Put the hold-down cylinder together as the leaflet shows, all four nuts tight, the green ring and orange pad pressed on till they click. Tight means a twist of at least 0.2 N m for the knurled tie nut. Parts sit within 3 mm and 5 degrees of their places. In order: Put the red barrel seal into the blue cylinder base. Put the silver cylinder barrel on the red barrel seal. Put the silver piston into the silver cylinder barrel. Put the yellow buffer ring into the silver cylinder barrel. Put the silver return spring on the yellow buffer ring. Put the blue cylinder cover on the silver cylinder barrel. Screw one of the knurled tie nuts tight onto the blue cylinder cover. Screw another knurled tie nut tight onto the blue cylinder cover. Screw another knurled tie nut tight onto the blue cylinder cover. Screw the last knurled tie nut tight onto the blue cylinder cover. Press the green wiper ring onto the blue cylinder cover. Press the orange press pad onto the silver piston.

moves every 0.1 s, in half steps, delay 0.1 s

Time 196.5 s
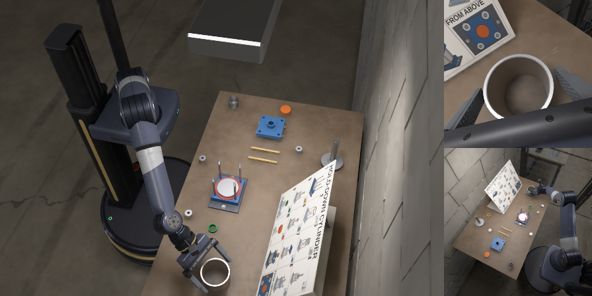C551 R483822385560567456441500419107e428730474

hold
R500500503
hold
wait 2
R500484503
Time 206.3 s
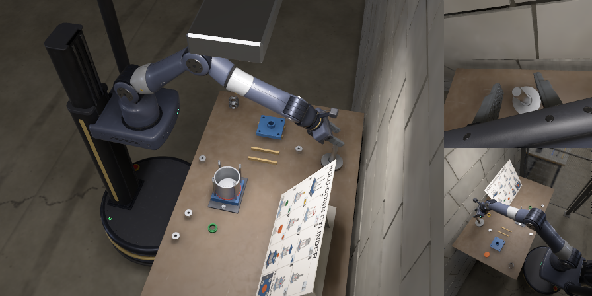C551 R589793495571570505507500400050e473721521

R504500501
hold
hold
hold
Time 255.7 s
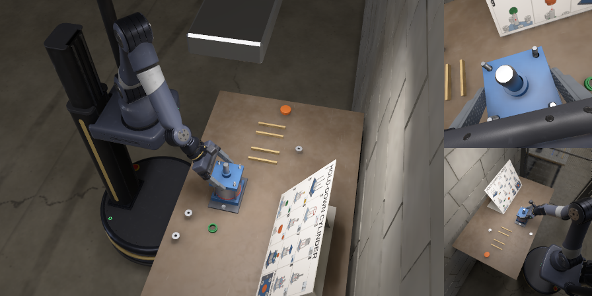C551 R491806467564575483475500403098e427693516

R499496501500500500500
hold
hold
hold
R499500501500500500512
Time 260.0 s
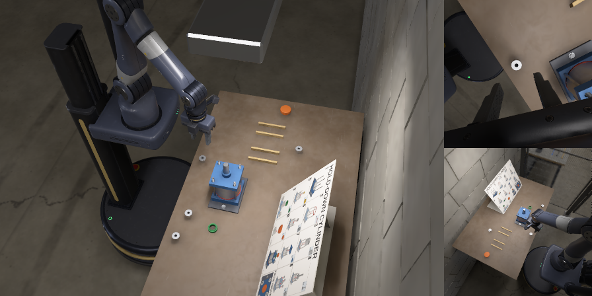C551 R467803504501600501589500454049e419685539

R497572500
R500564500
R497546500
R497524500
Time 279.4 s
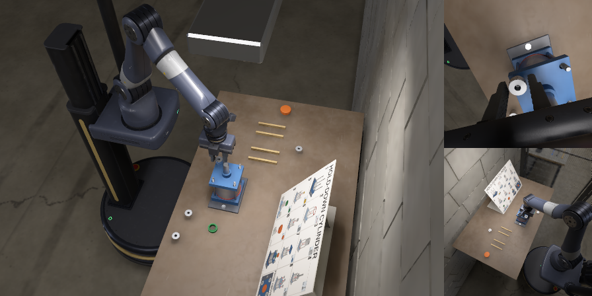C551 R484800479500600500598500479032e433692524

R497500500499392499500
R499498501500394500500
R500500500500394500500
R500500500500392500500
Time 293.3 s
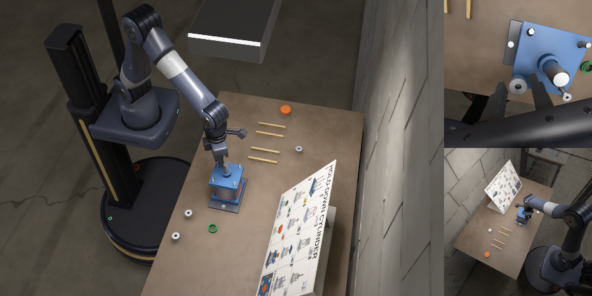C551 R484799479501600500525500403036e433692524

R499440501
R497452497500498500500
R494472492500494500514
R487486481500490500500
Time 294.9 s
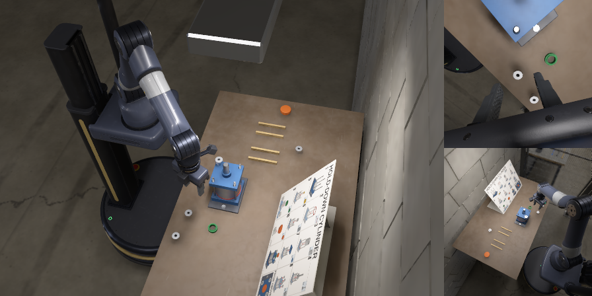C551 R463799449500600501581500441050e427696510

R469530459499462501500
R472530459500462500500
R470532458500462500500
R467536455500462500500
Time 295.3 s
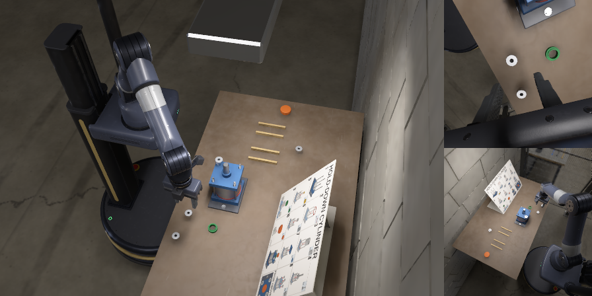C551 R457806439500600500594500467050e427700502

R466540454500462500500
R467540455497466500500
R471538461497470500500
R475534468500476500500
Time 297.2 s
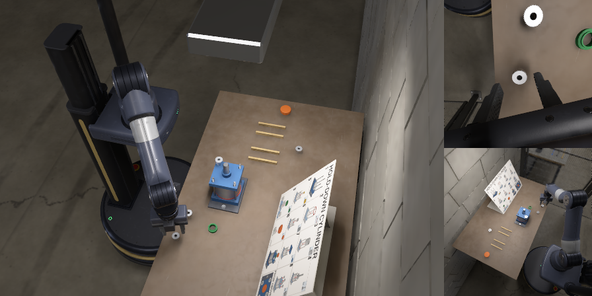C551 R446823423500600500600500508050e425713486

R501528501
R500524503
R500516500
R500510500
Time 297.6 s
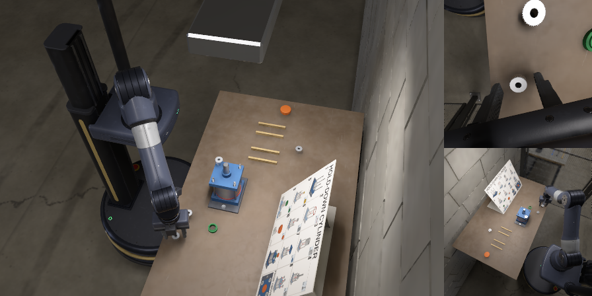C551 R447829423501600500600499507050e426716484

R499506501
R500502503
hold
R500498500500500500462
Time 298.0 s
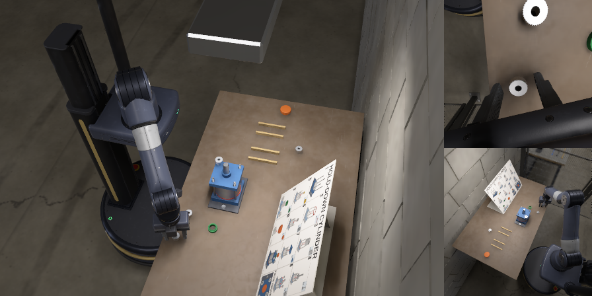C551 R447831423501600500600499507050e426717483

hold
R499498501
hold
hold
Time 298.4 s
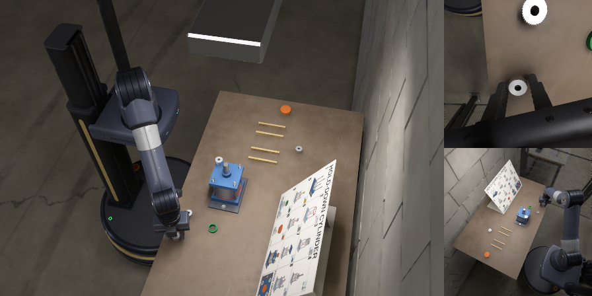C551 R447831423501600500600499507030e426717483

hold
hold
hold
R500484503
R500466503499498501500
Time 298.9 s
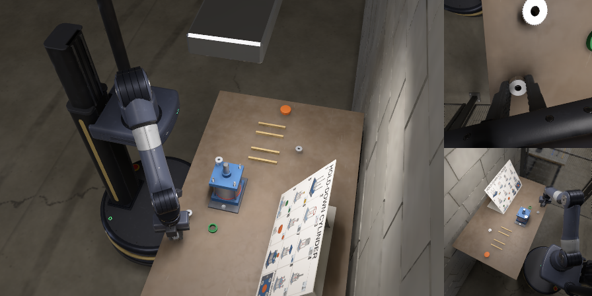C551 R447831423501600500600499507025e426717483

R503442505499490501500
R509424511500482500500
R518418522500472500500
R526428531501466501500
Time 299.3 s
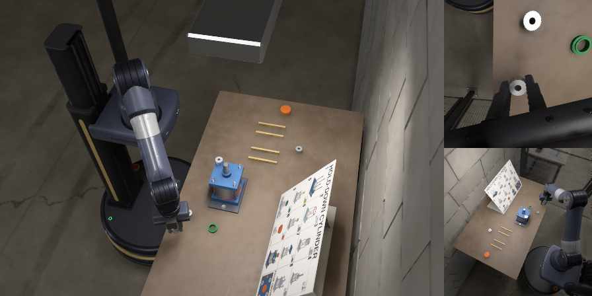C551 R448817425500600499599500516025e425711488

R528440535501464501500
R529448536500462500500
R529454539500464500500
R532460539503464500500
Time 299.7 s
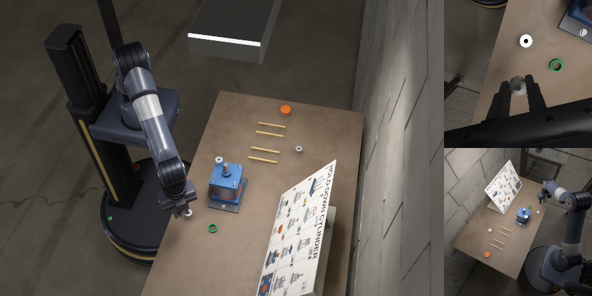C551 R455805432500600499590501543025e426703498

R532464539503462500500
R532468539500462500500
R532470539500464500500
R532472542500464500500
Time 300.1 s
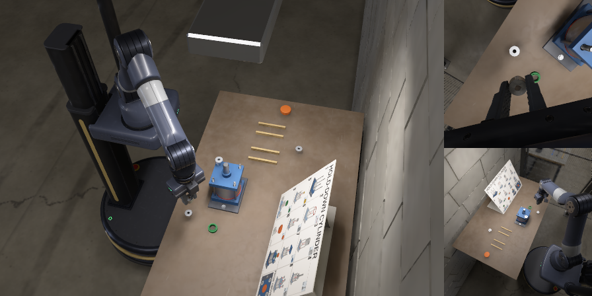C551 R462797441500600500575501567025e427699505

R534474543500464500500
R537474543500462500500
R537478543500462500500
R537482546500464500500
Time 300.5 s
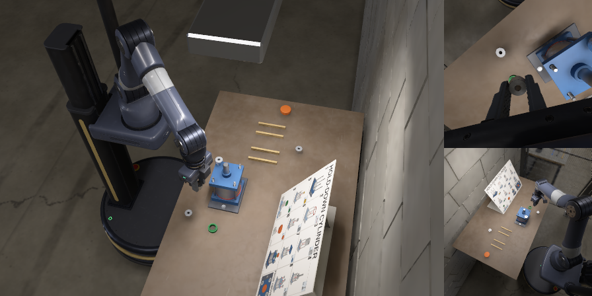C551 R469792450499600499553501585025e429695512

R535488545500468500500
R532494542501470499500
R525500532501478499500
R517504523500486500500
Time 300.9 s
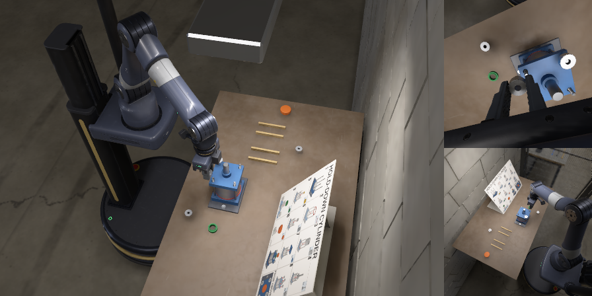C551 R477790459500600499532501595025e430693517

R511504512500492500500
hold
hold
hold
hold
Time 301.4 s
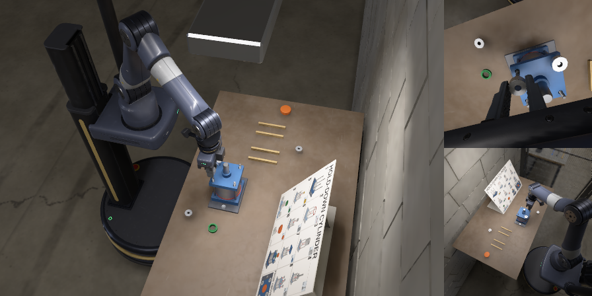C551 R479791461500600499527501596025e431693518

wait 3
R499502499
R499506499
R500508500501502499500
R500510500
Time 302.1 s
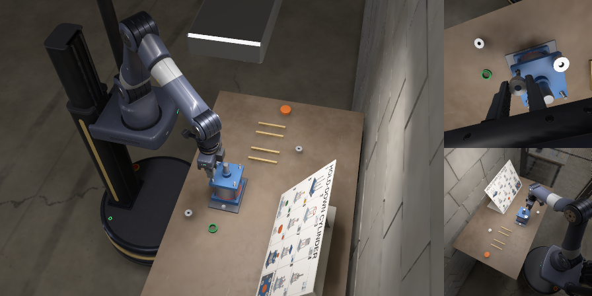C551 R479792461500600500527500596025e431693518

R500510500
R499510501
R499510501
R500510500
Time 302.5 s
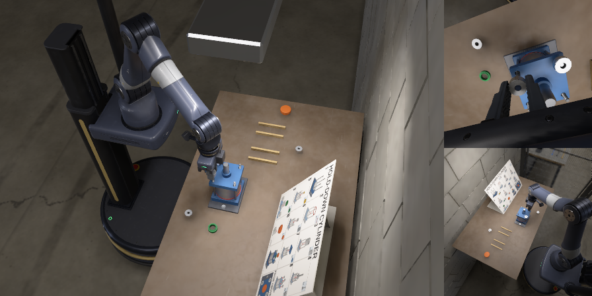C551 R479794461500600500528500596025e432694517

R500510500
R499510501
R499510501
R499508501
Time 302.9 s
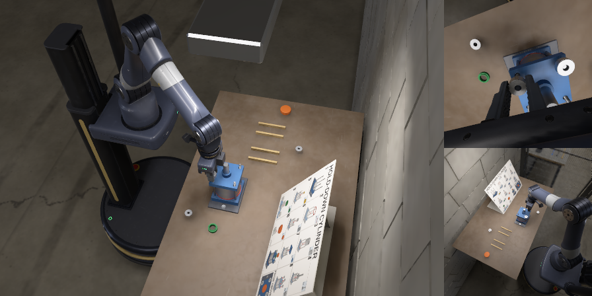C551 R479797461500600500528500596025e433695516

R499510499
R499510499
R499510501
R499510501
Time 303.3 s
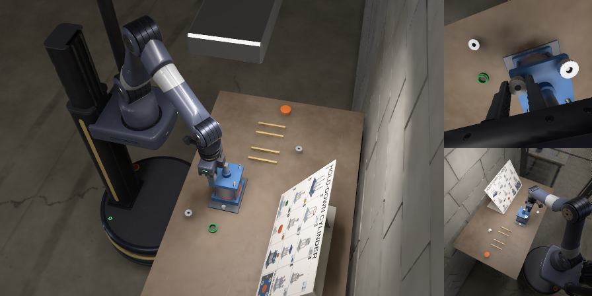C551 R479799461500600500528500596025e433695515

R499508501
hold
hold
R497502500500542500500
R497502500500584500500
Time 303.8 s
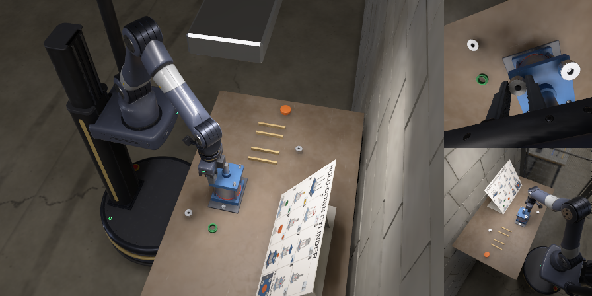C551 R479800461500600500528500596025e434696515

R497502500501602501500
R497502500501604501500
R499502501500604500500
R499502501500604500500
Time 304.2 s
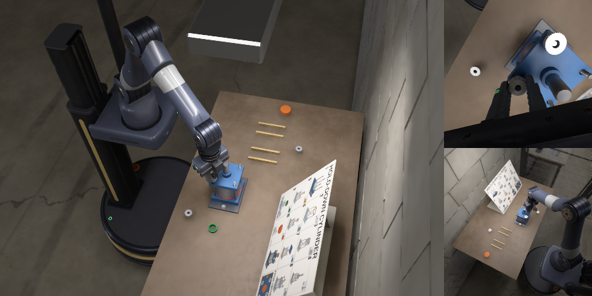C551 R479800461500600500582500557025e434696515

R499502501501602501500
R497502500501604501500
R497502500500604500500
R497502500500604500500
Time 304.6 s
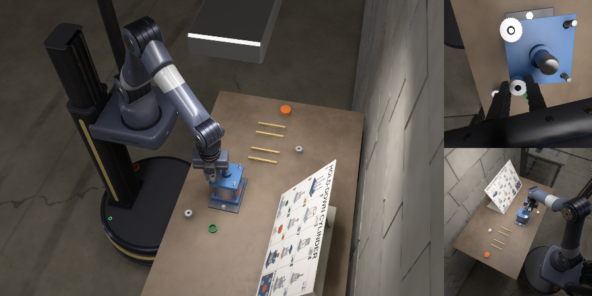C551 R479800461500600500599500483025e434696515

R497502500501604501500
R499502501501604501500
R499502501501604501500
R499502501501604501500
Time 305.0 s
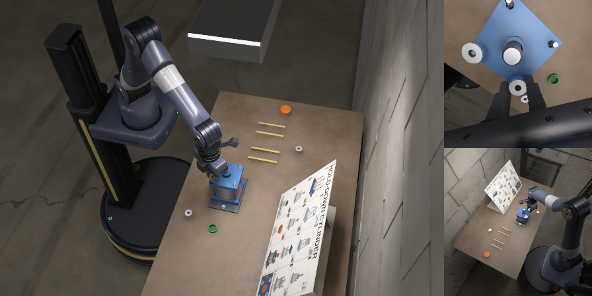C551 R479800461500600500559500419025e434696515

R497502500501602501500
R497502500500604500500
R497502500500604500500
R499500501501596501500
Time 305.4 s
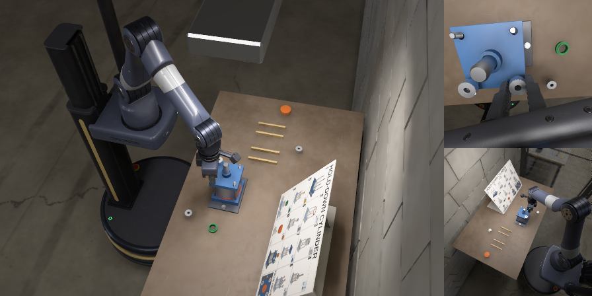C551 R479800461500600500485500401025e434696515

R499500501501562501500
hold
hold
hold
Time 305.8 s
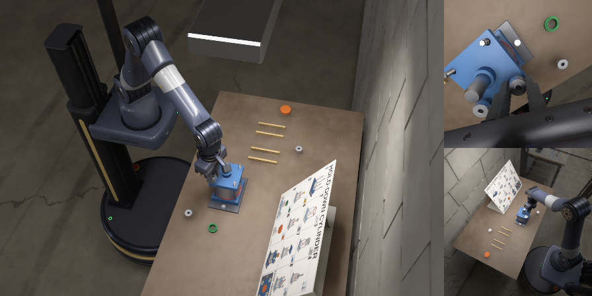C551 R479800461500600500442500418025e434696515

R497502500500500500510
R497502500500500500507
R500500500
hold
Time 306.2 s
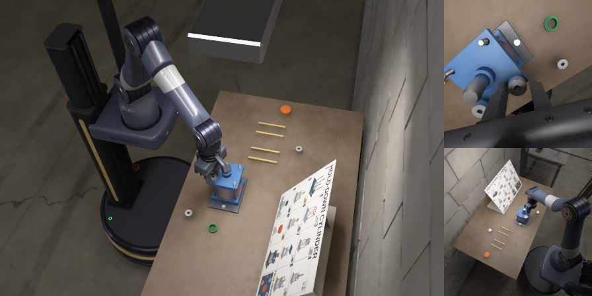C551 R479801461500600500442500418034e434696515

R500498500500476500500
R499498501500434500500
R499498501500404500500
R499500501500396500500
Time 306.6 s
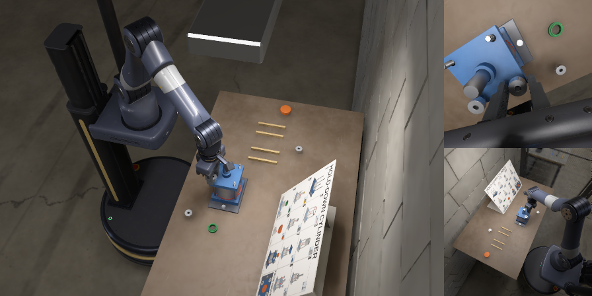C551 R479800461500600500463500407032e434696515

R500500500501396499500
R500500500501394499500
R497498500500394500500
R497498500500394500500
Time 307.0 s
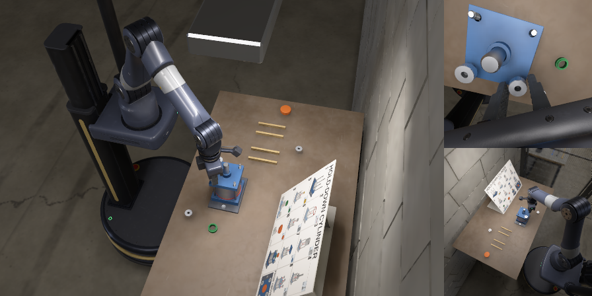C551 R479801461500600500539500408032e434696514

R499500501500394500500
R499500501499394499500
R499498501500394500500
R500498500500394500500
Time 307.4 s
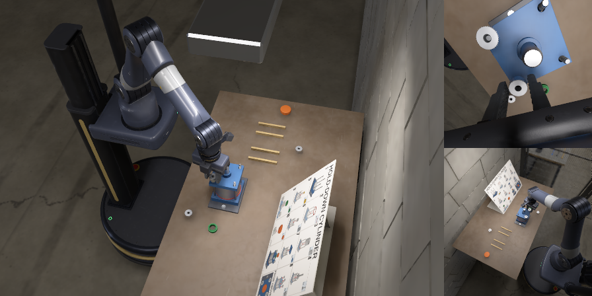C551 R479801461500600500593500464032e434696515

R500500500501394499500
R499500501501394499500
R497500500500396500500
R500498500500396500500
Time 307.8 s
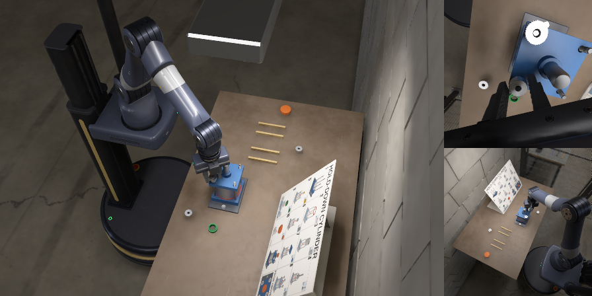C551 R479801461500600501591500541032e434696514

R500498500500392500500
R499500501499392499500
R499500501499396499500
R499498501500396500500
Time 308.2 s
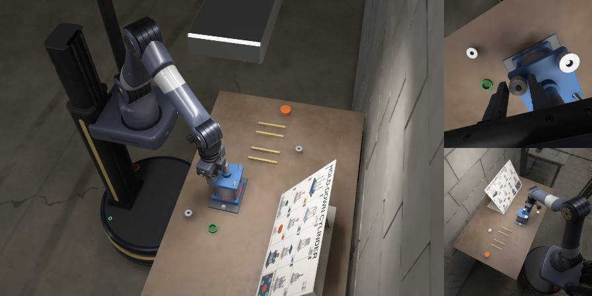C551 R479801461500600500534500594032e434696515

R500498500500394500500
R500500500500392500500
R497500500500394500500
R497500500500394500500
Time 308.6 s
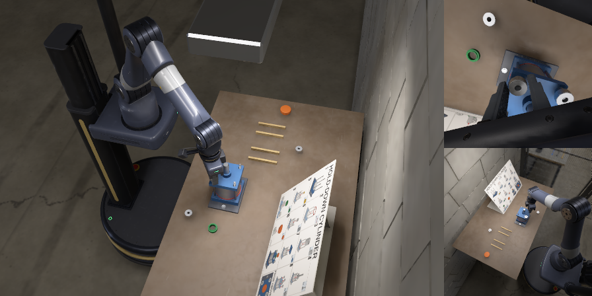C551 R479800461500600500457500590032e434696514

R499498501499394499500
R500498500499396499500
R500498500500394500500
R500500500500394500500
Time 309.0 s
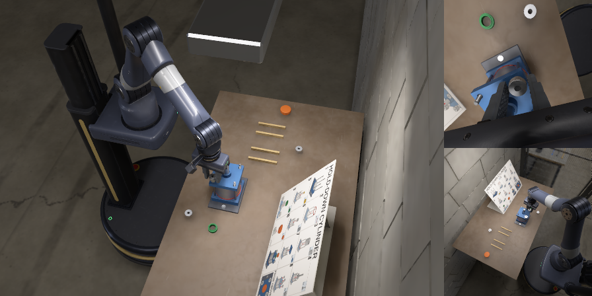C551 R479800461500600500405500532032e434696515

R499500501500418500500
R499500501500460500500
hold
hold
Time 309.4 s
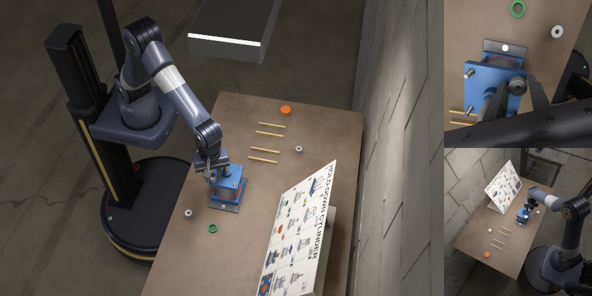C551 R479801461500600500403500476032e434696515

R499498501500502500488
hold
hold
hold
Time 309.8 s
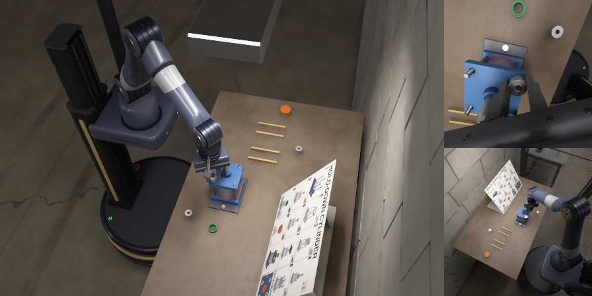C551 R479800461500600500403500476025e434696515

R497500500500524500500
R497500500500566500500
R497500500500596500500
R499500501500604500500
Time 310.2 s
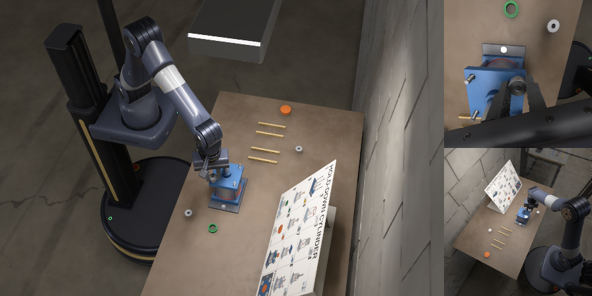C551 R479800461500600500400500490025e434696515

R499500501500604500500
R499500501500604500500
R497500500500606500500
R497500500500608500500
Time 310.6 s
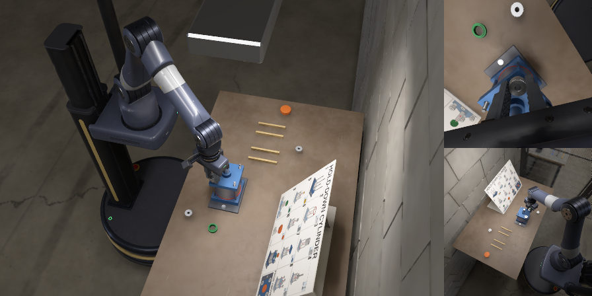C551 R479800461500600500428500570025e434696515

R497498500500606500500
R497498500500604500500
R497498500500604500500
R497498500501608501500
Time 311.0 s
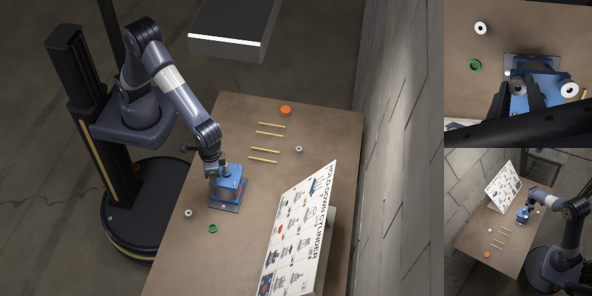C551 R479801461500600500499500600025e434696515

R497498500501606501500
R497498500500606500500
R499498501500606500500
R499498501500606500500
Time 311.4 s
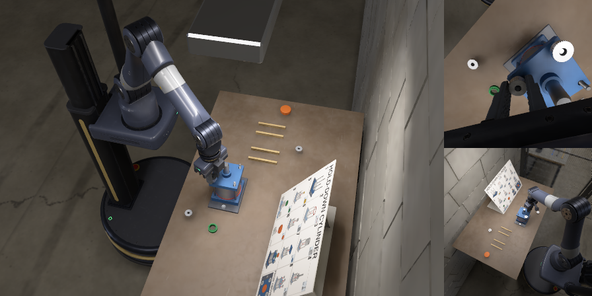C551 R479801461500600500571500570025e434696515

R497498500500606500500
R497498500500606500500
R497498500501606501500
R497498500501606501500
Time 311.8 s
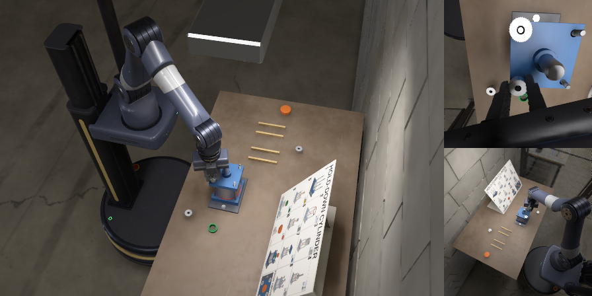C551 R479801461500600500600500498025e434696515

R497498500500606500500
R497498500499606501500
R497498500499604501500
R499498501500604500500
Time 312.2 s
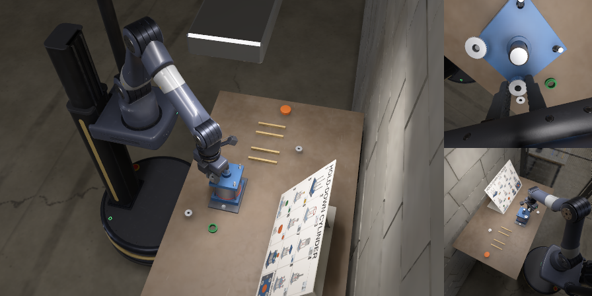C551 R479801461500600500568500427025e434696515

R499498501500606500500
R499498501500606500500
R497498500500606500500
R497498500500604500500
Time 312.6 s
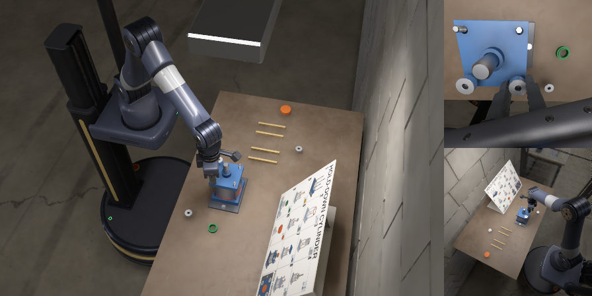C551 R479801461500600500495500400025e434696515

R497498500500584500500
R497498500500542500500
hold
hold
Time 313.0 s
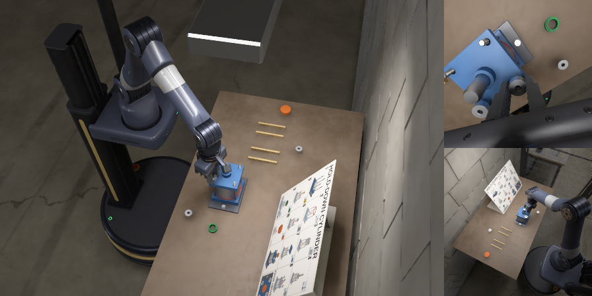C551 R479801461500600500442500418025e434696515

R499498501500498500510
R499498501500498500507
hold
hold
